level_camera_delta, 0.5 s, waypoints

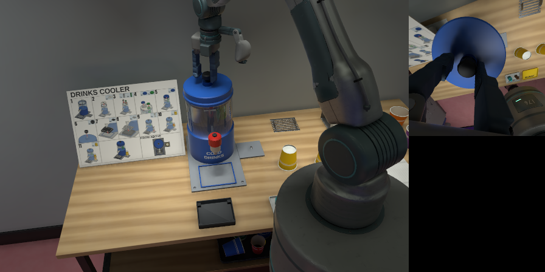R -10 595 1023, -1 100 0, 89 1 -45, 46. Base. Camera 936, -4 64 77, 100 6 0

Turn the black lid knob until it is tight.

R499500500500501500454 B500500500
